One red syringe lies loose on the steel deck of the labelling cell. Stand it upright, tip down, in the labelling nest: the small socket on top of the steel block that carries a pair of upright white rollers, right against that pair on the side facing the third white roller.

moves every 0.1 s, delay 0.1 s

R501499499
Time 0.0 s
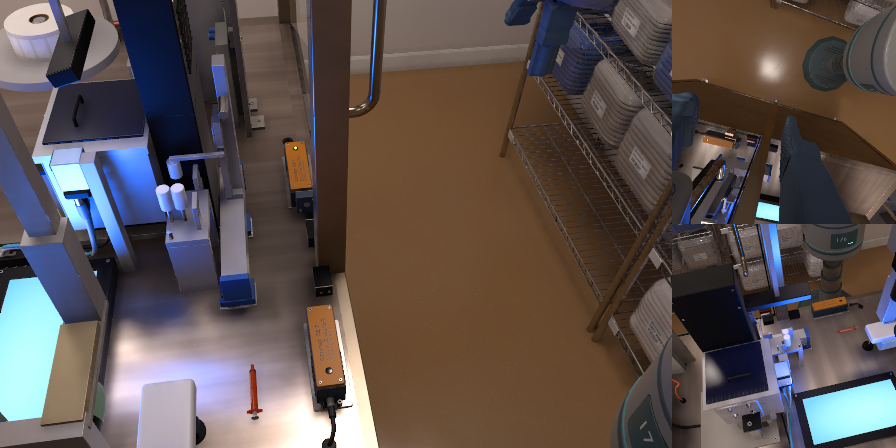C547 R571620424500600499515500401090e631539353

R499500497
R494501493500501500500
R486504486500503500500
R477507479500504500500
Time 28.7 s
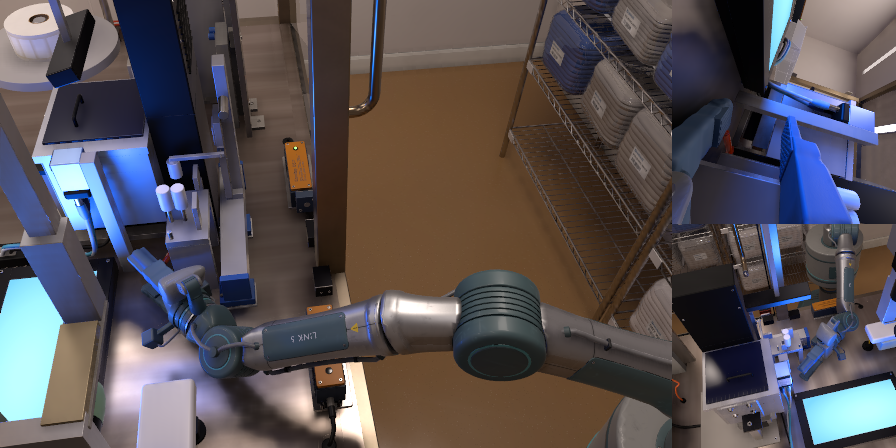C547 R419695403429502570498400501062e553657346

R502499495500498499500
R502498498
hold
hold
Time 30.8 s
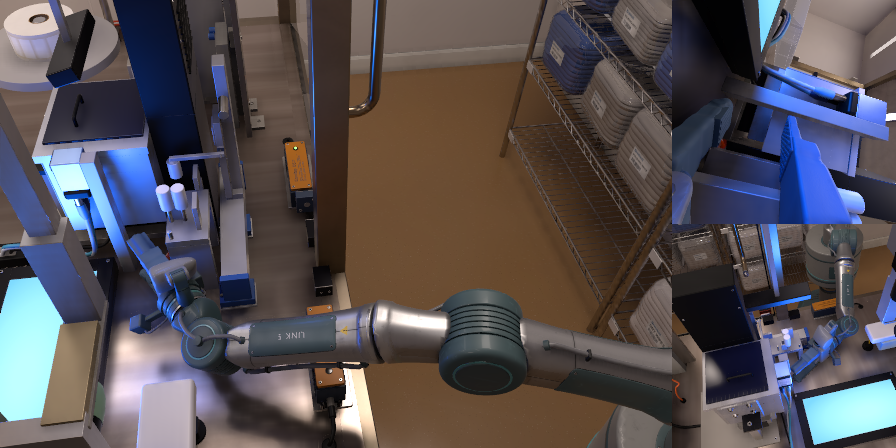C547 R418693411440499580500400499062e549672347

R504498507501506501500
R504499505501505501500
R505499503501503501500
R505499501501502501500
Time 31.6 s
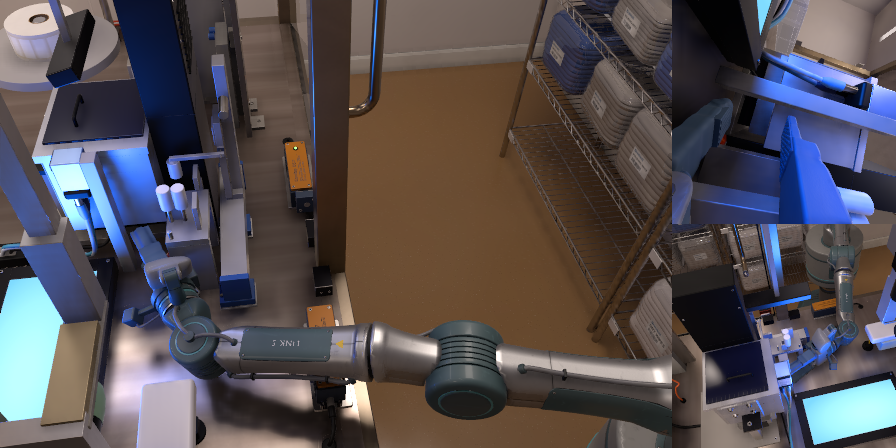C547 R418693414447497585501400497062e547687347

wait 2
R505498499
R505499499
R506498500500501500500
R506500500
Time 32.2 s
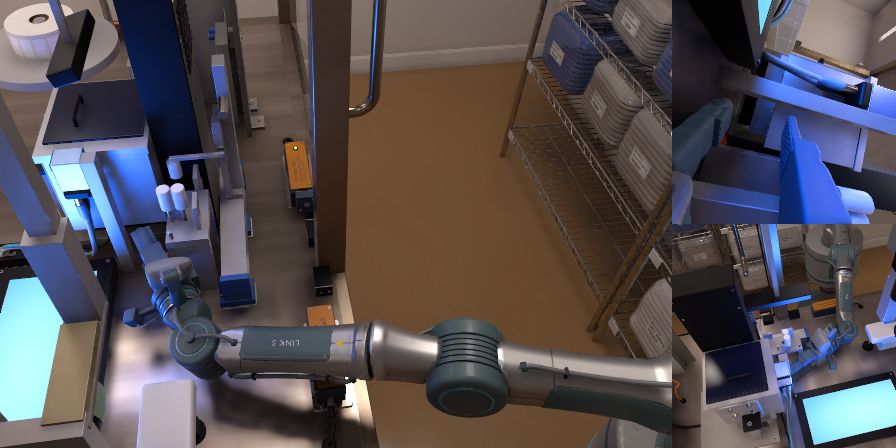C547 R419693414447497585501400497062e547686347

R506500499
hold
R504499499
hold
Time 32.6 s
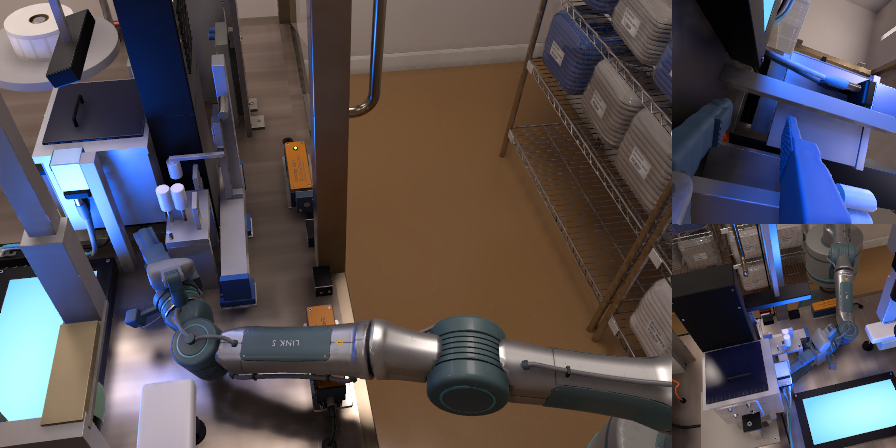C547 R420694415447497585501400497062e547684347

R504500499
R504499499
hold
R503500499
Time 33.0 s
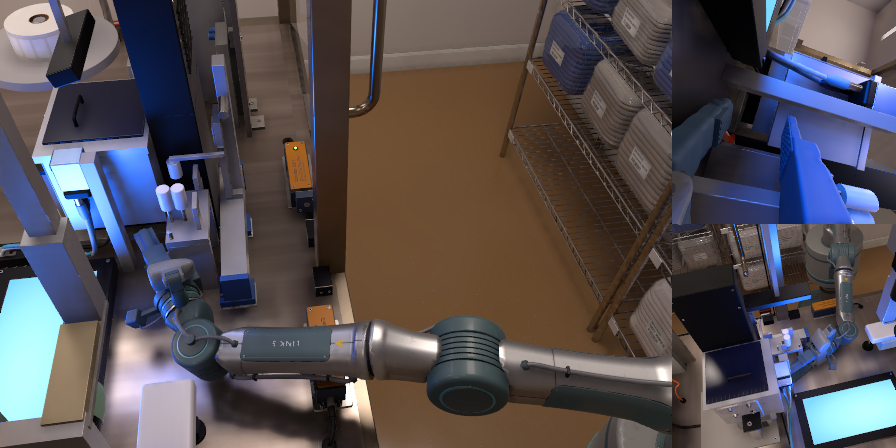C547 R419695415447497585501400497062e547685347

hold
R504500499
hold
R504500499
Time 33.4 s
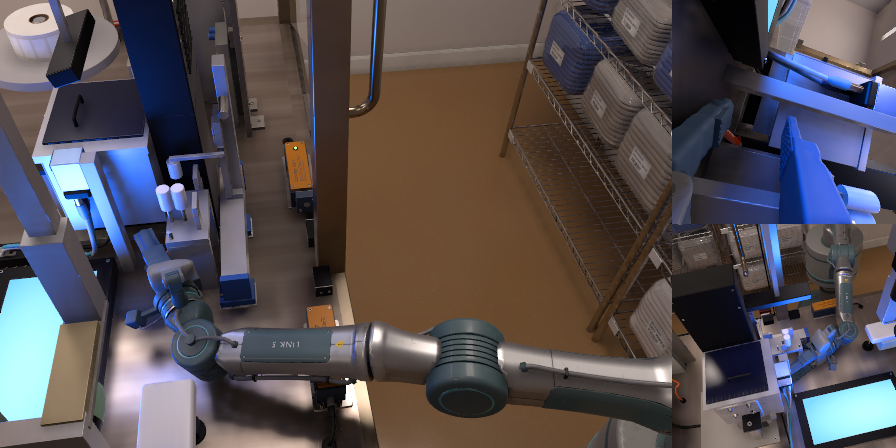C547 R419695415447497585501400497061e547685347

hold
R503498499
hold
hold
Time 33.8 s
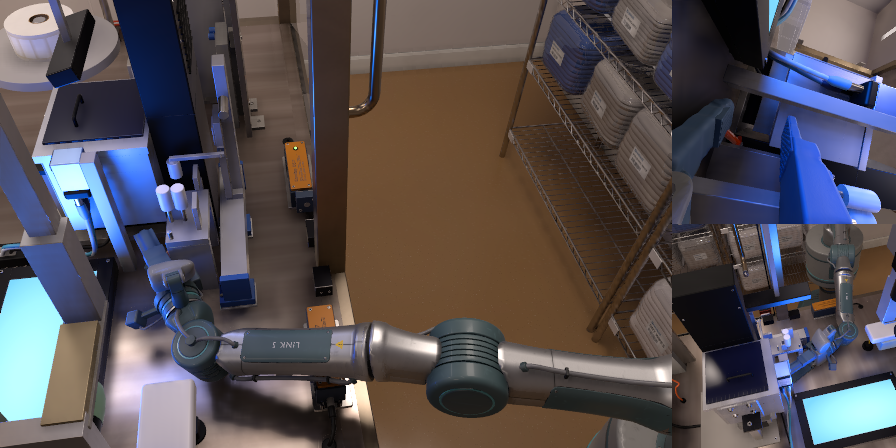C547 R419695415448497585501400498061e547686347

hold
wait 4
R502499499500499500500
hold
R502499499500499500500
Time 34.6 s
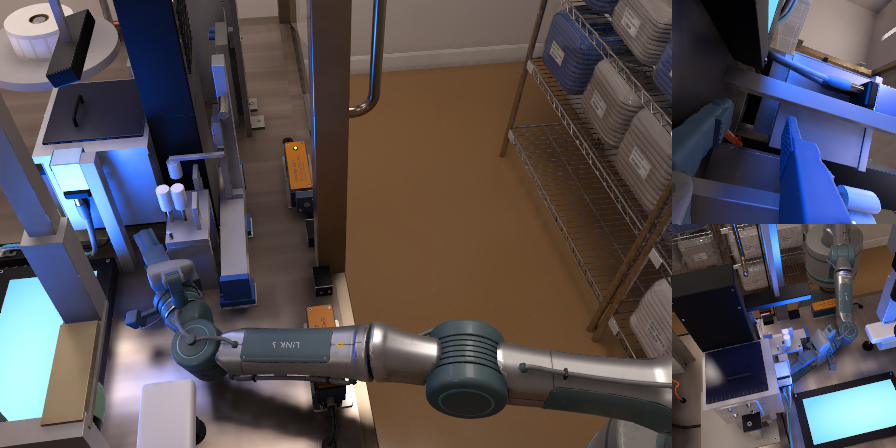C547 R419695415447497585501400498061e547686347

R502499498
R502499498500499500500
R502499498
R502498499500498500500
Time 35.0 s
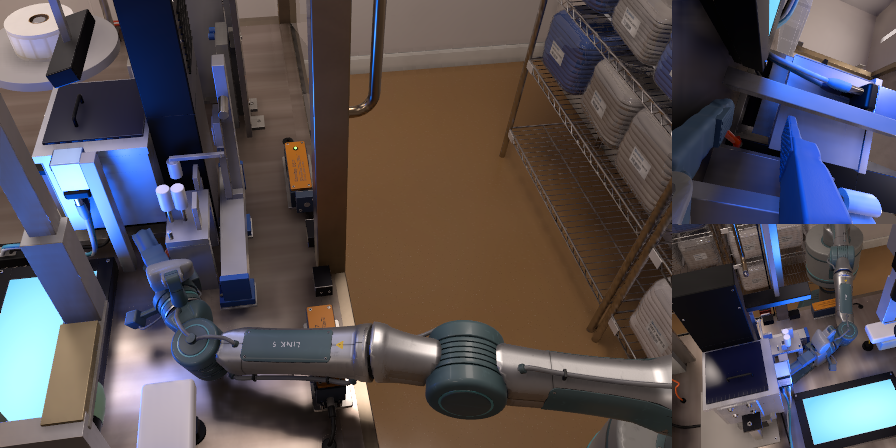C547 R418695415446498584500400497060e547686347

R502499499
R502498499
R501499499
R502498499
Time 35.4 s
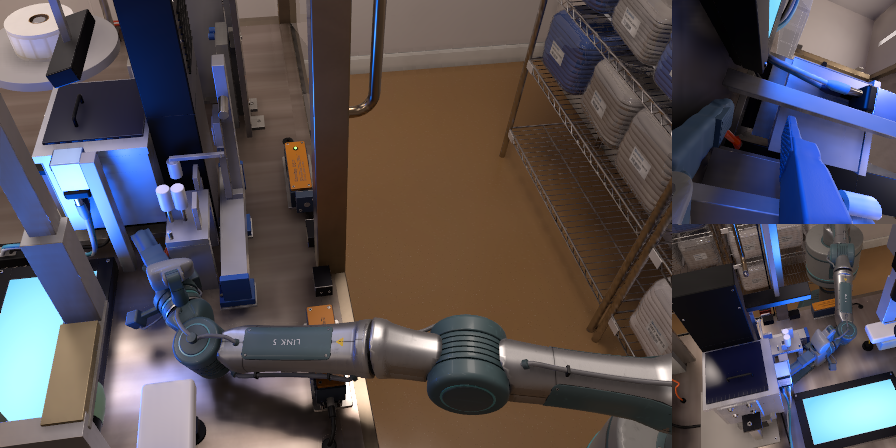C547 R418695415445498583500400498060e547687348

R503498499500499501500
hold
hold
hold
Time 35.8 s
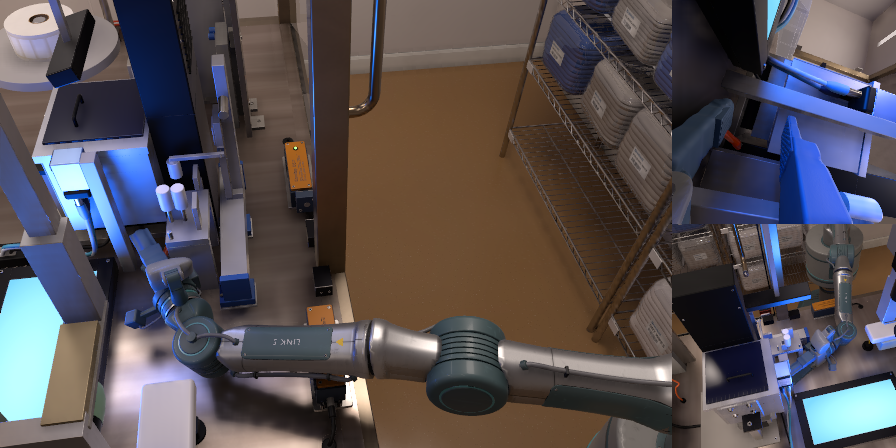C547 R418695415444498583501400498061e547685348

hold
R503499498
R503499497
R503499497500499500500
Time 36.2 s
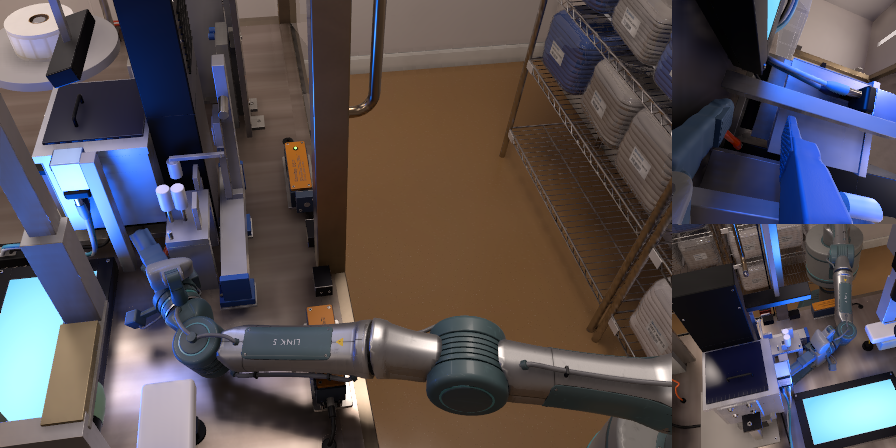C547 R418695415444498583501400498060e547685348

R503498496500498500500
R503498496
R503498496500498500500
R502498496
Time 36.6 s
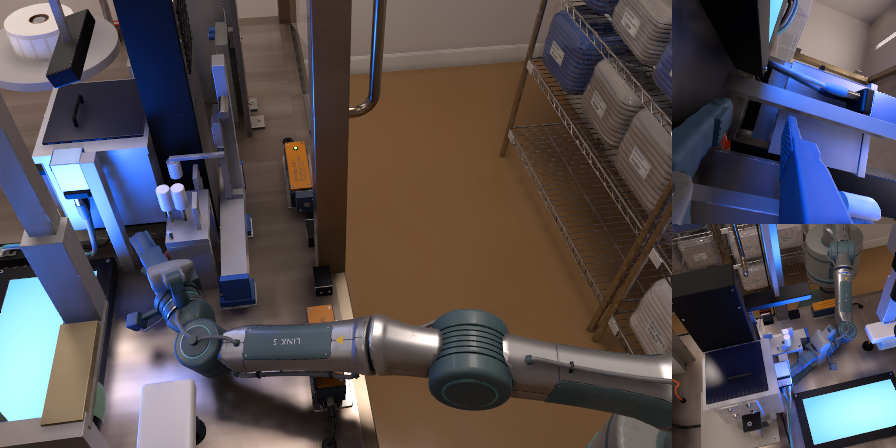C547 R417696413442498582500400498062e548680347

R503496496500498500500
R502499496500498500500
R502497496
R502499496500499500500
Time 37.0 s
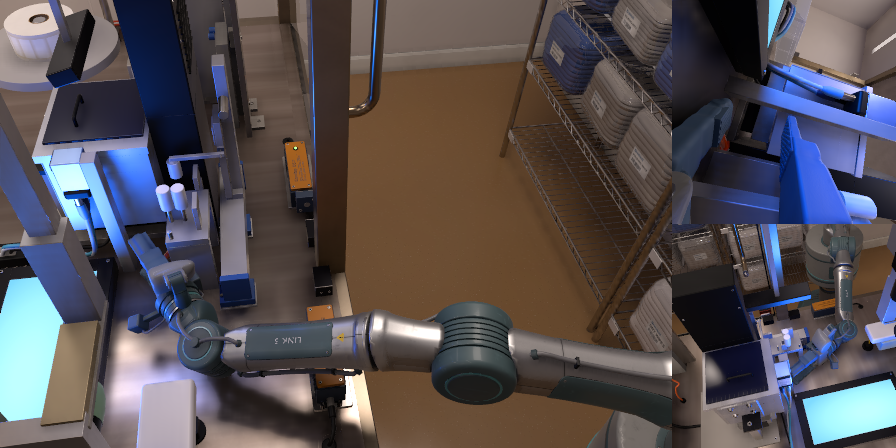C547 R417695412440497580501400497062e548676347

R502498495500498500500
R502497496
hold
hold
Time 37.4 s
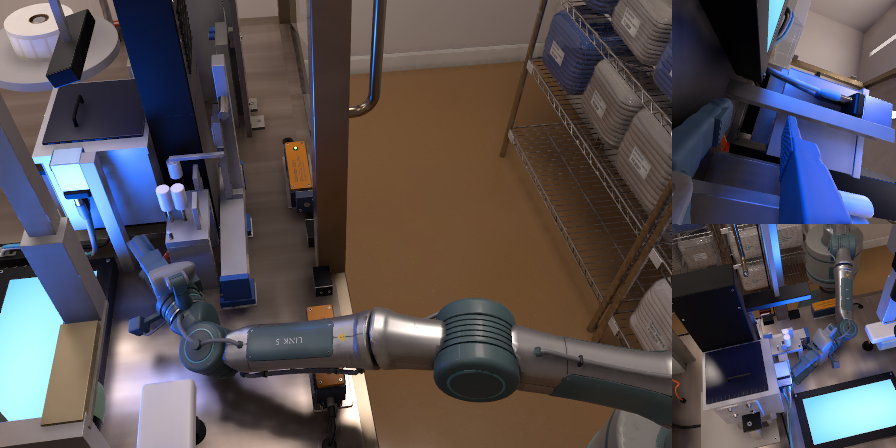C547 R417695411439498579501400497062e548674347

hold
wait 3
R503498499
hold
hold
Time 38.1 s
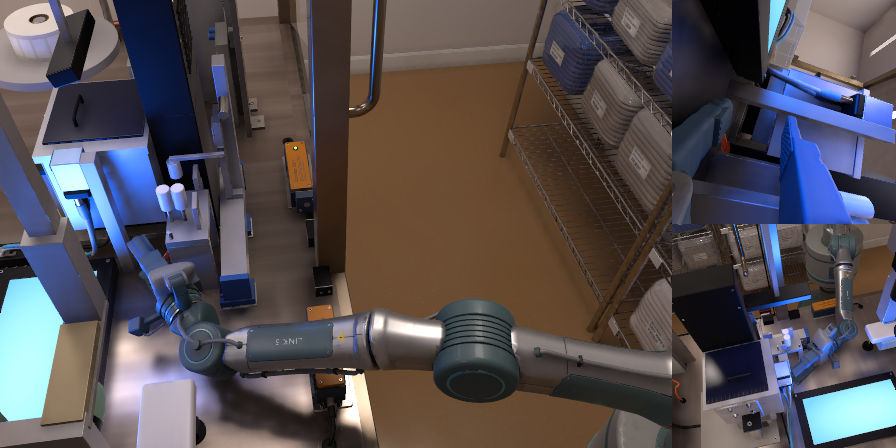C547 R417695411439497579501400497062e548674347

R503498499
hold
hold
R502497499
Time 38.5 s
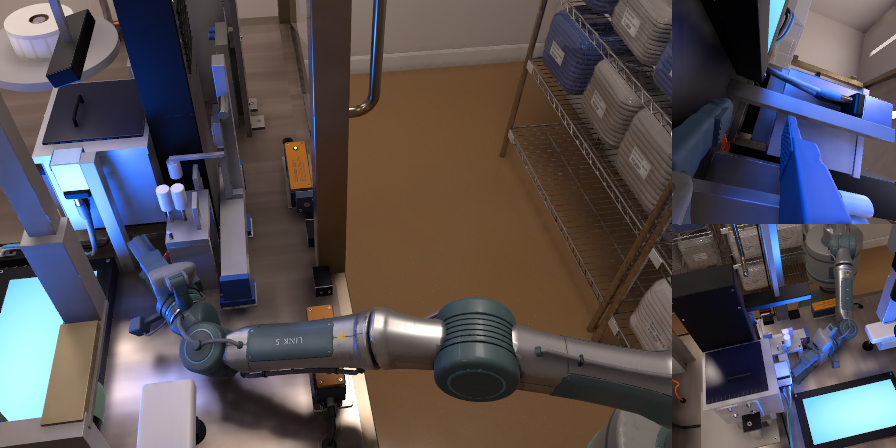C547 R417695411439497579501400497062e549674347

R502496500
R503494501
R503494502
R503494503500501500500
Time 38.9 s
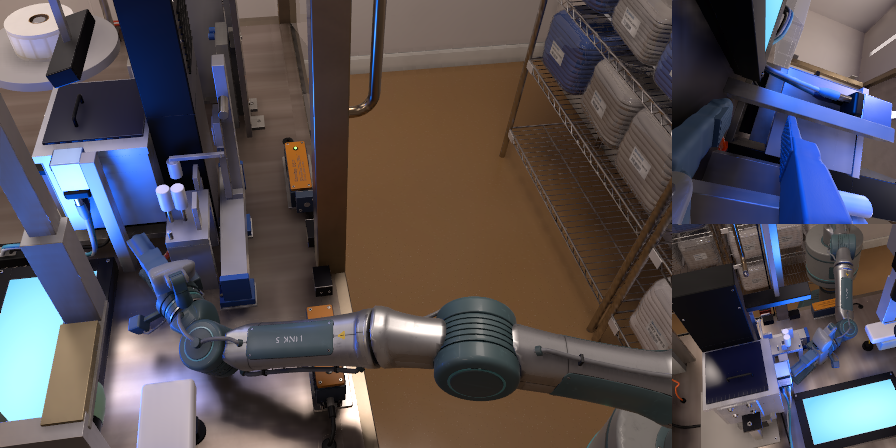C547 R417694412439497579501400497062e549673347

R503495503500502500500
R503496504
R504496505500502501500
R504497506500502501500
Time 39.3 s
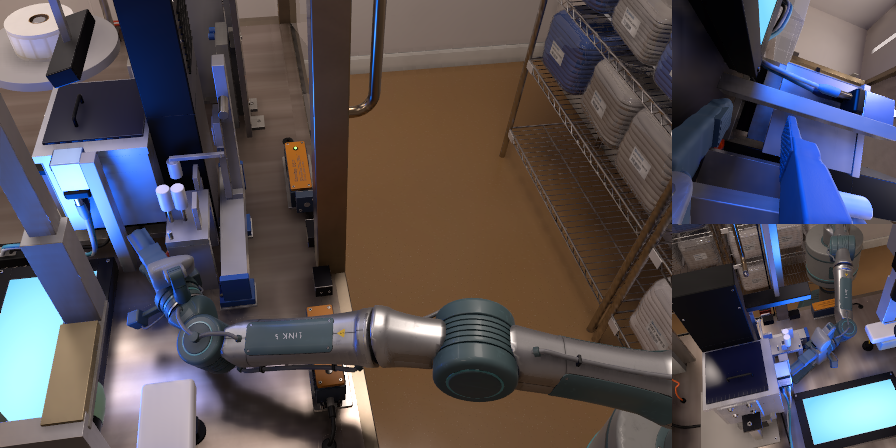C547 R418693414441498581501400498062e548676348

R503498505500502500500
R503499504501502500500
R504499503501502500500
R504500502
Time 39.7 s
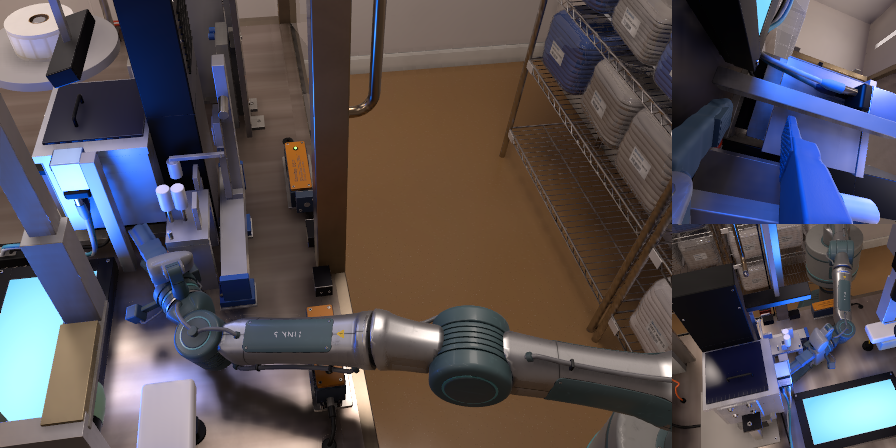C547 R418694416443497582500400497062e548682349

R504498500
R504498499
hold
hold
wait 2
